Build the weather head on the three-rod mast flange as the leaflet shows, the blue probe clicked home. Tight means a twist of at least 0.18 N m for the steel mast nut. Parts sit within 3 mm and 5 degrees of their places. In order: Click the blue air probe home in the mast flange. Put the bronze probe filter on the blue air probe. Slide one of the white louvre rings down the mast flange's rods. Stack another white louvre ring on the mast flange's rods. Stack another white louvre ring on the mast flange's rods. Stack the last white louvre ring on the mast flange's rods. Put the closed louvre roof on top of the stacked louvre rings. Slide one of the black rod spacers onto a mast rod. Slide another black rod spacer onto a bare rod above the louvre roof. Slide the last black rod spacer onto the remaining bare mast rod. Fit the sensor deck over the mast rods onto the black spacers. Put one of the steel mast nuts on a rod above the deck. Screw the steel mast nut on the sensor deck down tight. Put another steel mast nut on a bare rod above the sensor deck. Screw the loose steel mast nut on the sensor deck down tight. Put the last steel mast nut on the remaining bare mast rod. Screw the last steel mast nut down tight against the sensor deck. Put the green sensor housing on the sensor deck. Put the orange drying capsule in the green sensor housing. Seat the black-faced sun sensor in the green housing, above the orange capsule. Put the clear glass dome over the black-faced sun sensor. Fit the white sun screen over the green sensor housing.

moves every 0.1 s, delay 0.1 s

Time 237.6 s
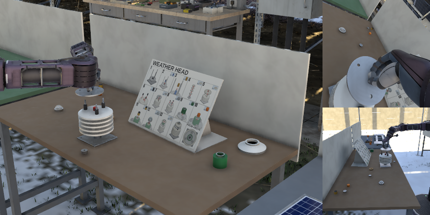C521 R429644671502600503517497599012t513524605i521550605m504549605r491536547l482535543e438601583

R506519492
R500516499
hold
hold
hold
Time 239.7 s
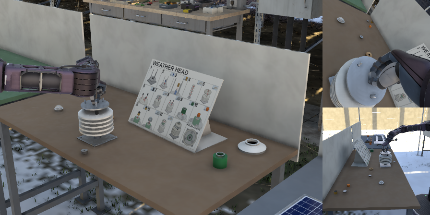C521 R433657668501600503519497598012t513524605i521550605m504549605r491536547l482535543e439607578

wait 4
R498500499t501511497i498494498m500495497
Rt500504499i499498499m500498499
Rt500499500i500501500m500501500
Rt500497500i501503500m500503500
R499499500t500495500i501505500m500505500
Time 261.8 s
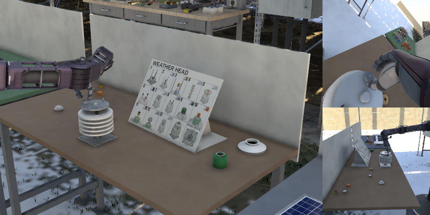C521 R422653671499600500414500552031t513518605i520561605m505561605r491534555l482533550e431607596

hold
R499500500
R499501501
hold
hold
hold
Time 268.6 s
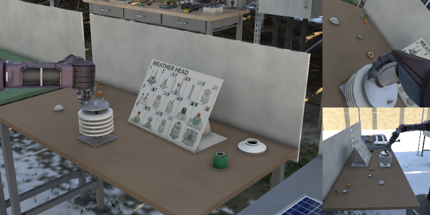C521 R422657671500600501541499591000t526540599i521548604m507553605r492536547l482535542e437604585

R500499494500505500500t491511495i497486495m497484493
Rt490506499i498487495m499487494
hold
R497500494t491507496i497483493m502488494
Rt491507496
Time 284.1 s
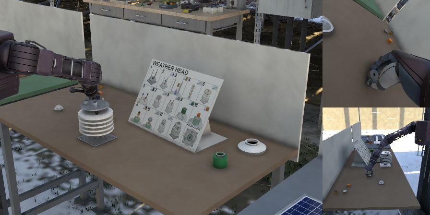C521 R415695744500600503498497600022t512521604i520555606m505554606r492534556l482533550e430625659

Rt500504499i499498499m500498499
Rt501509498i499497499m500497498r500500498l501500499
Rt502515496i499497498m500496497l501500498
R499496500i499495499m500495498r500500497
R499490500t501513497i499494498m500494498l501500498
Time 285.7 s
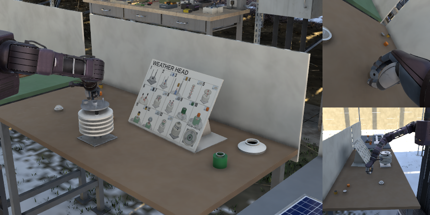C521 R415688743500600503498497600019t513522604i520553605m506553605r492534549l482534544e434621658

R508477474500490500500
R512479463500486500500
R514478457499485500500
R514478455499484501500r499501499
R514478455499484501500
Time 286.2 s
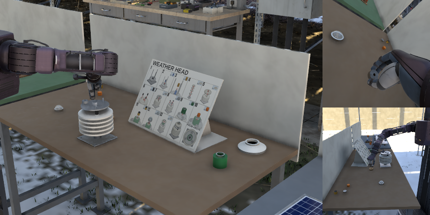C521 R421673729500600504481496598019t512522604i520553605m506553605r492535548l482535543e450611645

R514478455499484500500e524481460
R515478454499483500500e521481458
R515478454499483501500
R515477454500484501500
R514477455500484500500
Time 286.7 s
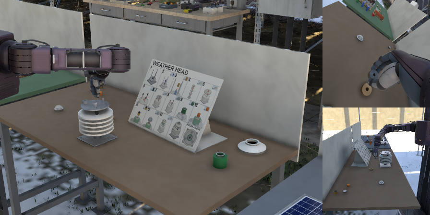C521 R429662705499600503453497588019t512522604i520553605m506553605r491535547l482535543e463602623

R514478455499483500500
R514478455499483500500
R514480457499484500500
R511489467499488501500
R507499478499492501500
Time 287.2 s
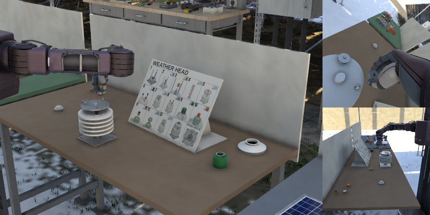C521 R437651682498600502430497571019t512522604i520553605m506553605r491535547l482535543e466599601

R503503490
hold
R499500500
hold
hold
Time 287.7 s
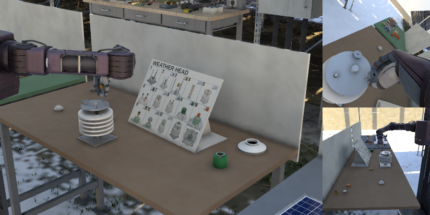C521 R439651676497600501425497566019t512522604i520553605m506553605r491535547l482535543e466599597

R499502500500499499500
R500505499
R500507499500500499500
R499507500
hold
hold
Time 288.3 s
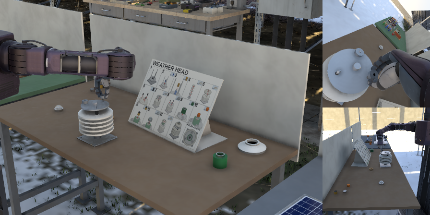C521 R440653675498600501425498566019t512522604i520553605m506553605r491535547l482535543e466600597

hold
hold
R499503500
R499507500
hold
hold
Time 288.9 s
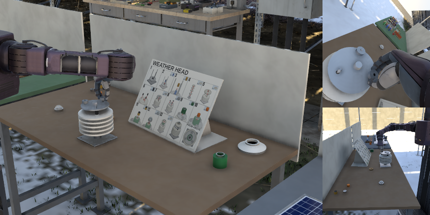C521 R440656675498600501425498566019t512522604i520553605m506553605r491535547l482535543e466600597

hold
R499499500
Rt501513497i499494499m499494498r500501500
Rt501506498i500497499m500497499
R499500500t500499500i500499500m501500500r500499500
Rt500498500i500502500m500502500r500499500
Rt500496500i500504500m500504500
Rt500495500i499508500m500508500r500500501l500500501
Rr500499505l500498504
Rt500499500i500504500m500504500r500499504l500499503
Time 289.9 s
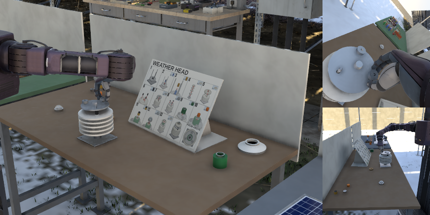C521 R440656675498600501425498566029t512517604i520559606m506559606r491535548l482535543e466601597

Rt500501500l501498505
Rr500500502
Rl501499503
Rr500500502
Rr500500502l500500501
Rl500500501
Rr500500502
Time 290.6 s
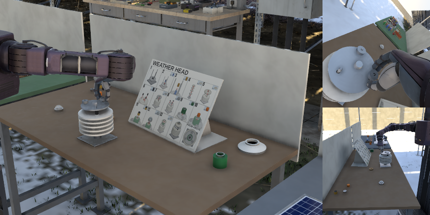C521 R440656675498600501425498566032t513517604i520561606m506561606r492534554l482533549e466601597

R497499499l500500501
R491499492500500499500
R486499485499501498500
R494500481
R509500486500500499500
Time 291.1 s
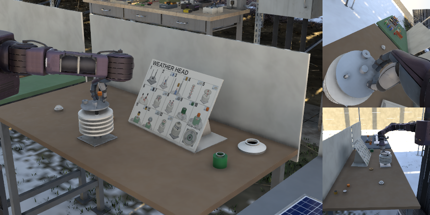C521 R437656671500600500425500567032t513517604i520561606m506561606r492534555l482533550e466600594

R524500507e501496505
R528500529
R512500538m498493498
R488501530i497493499m498490497
R470500502m499498499
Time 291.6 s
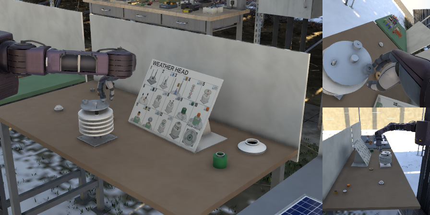C521 R444656678500600501425500566034t513517604i521564606m506563606r492534555l482533550e466600600

R467499476i499499500
R487499464m500501501
R510498469t511509501
R529499499t504504500
R532501527t501501500
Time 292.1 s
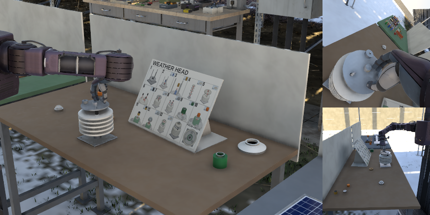C521 R438656669501600501425500566032t512516605i519561606m505561605r492534555l482533550e466599592

R513501538e502499533
R489502530m498491498
R470500502m500498499
R466498475
R487498464m500501500
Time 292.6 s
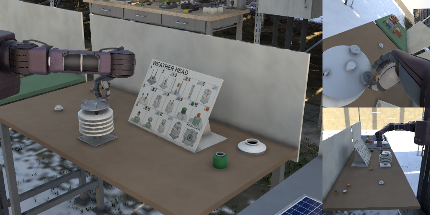C521 R438656679501600501425500566035t505513604i519561606m505560605r492534555l482533550e466599602

R510499470t511509500
R529499499t503504500
R532501526
R512501537e502499533
R489502530m499491499
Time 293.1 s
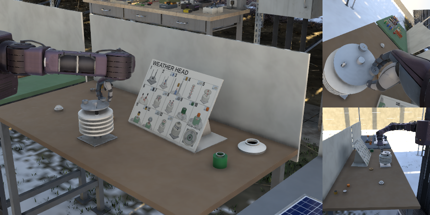C521 R443656673500600501425499566037t513518605i521567606m506568606r492534555l482533550e466600596

R470500502m500498500
R467498475
R487498464
R509499469t511508500
R529500498
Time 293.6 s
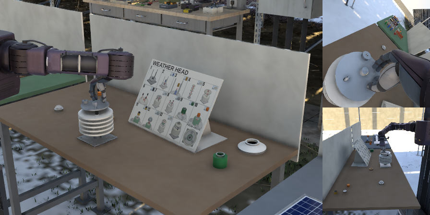C521 R437656671501600501425500566033t511516605i519561606m505561605r492534555l482533550e466599595

R532501526t501501500
R513500538t499500500
R489502531m498491498e501497526
R470501502m500498499
R467498475
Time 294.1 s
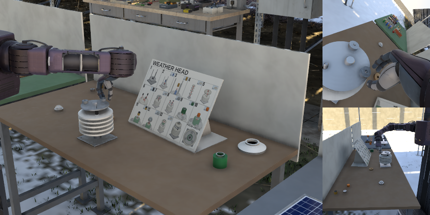C521 R440657681500600500425500566031t513518604i520562606m505561605r492534555l482533550e466599602

R487498464t503501500m500501500
R510498469t512508501
R529499498
R532501526t501501500
R512501538
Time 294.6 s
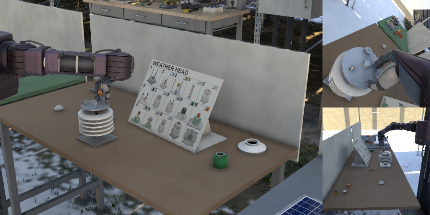C521 R440656670500600501425500566034t513518605i519561606m507567606r492534555l482533550e466599593

R489502531m498490499
R470501502i500496499m500498500e500497506
R467499475e500493481
R487498464i501500500e499495467
R509498469t511508500i500501500
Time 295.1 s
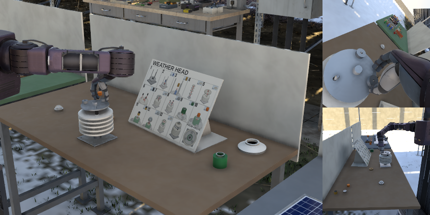C521 R437657677501600501425500566038t503510604i520560605m505560605r492534555l482533550e466598599

R529499498t504504500
R532501527t501501500
R512501538
R489502530t499500500m498491498
R470500502i499496500m499498500
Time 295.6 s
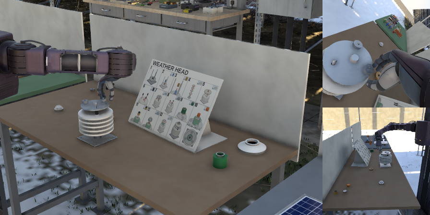C521 R443657679500600500425500566032t513518604i520563605m506562605r492534555l482533550e466599600

R467498475i500499500
R487498464m500501500
R510499469t511508501
R529499499t504504500e500497496
R532500527t501501500
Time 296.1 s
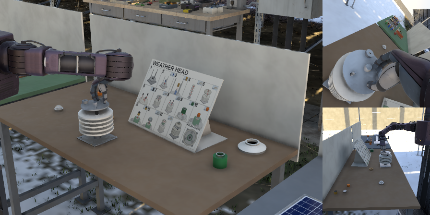C521 R439656669500600501425500566032t512517605i520561605m505563605r492534555l482533550e466599592

R513501538m498494499
R488502530m499491499
R469501502i499496500m500498500
R467498478i500499500
R488498478
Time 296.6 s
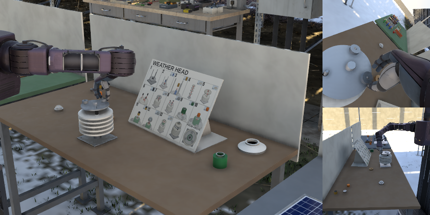C521 R438657679501600501425500566034t504514604i520561605m505560605r492534555l482533550e466599602

R508499493t512509501
R513500503t506507500
Rt501502500
R502500501
R500499499
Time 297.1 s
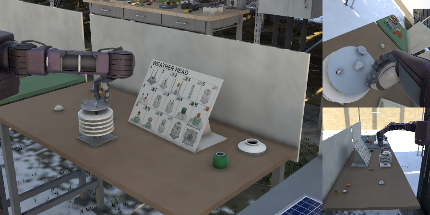C521 R439657676500600501425500566030t514518605i520561605m505561605r492534555l482533550e466599598

hold
hold
R492500493
R487500485499500500500
R494500481
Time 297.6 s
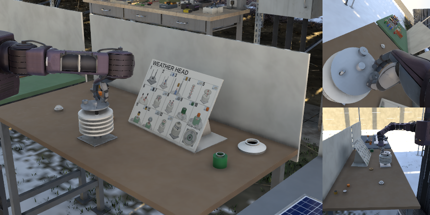C521 R438657673500600500425500566030t513518605i520561605m505561605r492534555l482533550e466599597

R508500485
R523500506e501496505
R528500528e502498526
R512499538
R489501530i497494499m498490498
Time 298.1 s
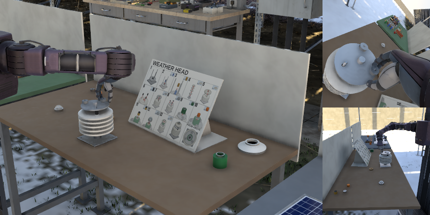C521 R444656675500600500425500566036t513518605i522568606m506565606r492534555l482533550e466598597

R470501503m500498500
R467499476
R487498464t503501500
R509498469t511508500
R528499499
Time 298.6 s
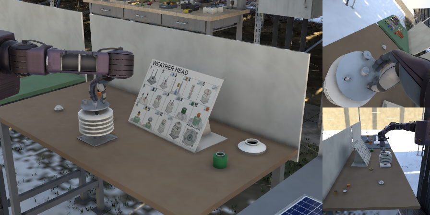C521 R436657672500600500425500566034t510514605i520561605m505561605r492534555l482533550e466598596

R532501527t501501500e502499524
R512501538t499500500
R490501531m498490498
R471501502m499498499
R466497477
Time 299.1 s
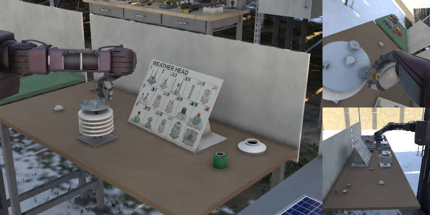C521 R441657681500600499425500566030t513518604i520561605m506560605r492534555l482533550e466598603

R479491475m500501500
R494487487t513508501
R510490502
R517496508500498500500t502502500
R512499505500490500500t499500500
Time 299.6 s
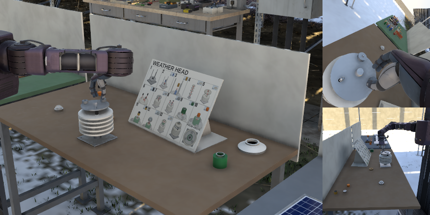C521 R437653674500600500425500566030t514518605i520561605m505561605r492534555l482533550e466597597

R504499501500482500500
R499499500500478500500e500500518
R497500500500478500500
R498500500500486500500
R499500500
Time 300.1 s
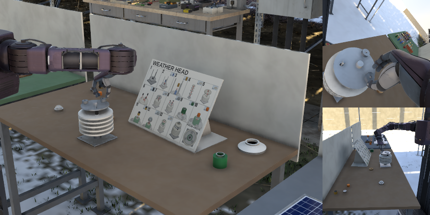C521 R439653675500600500408500539030t512518604i520561605m505561605r492534555l482533550e466597604

hold
hold
R499499500500493500500
R499500500500488500500
R500504500499491499500
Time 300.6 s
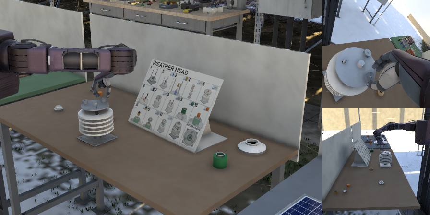C521 R440653675500600500405500531030t512518604i520561605m505561605r492534555l482533550e466598606

R500507499
R500509499
R499508499
R499505499
hold
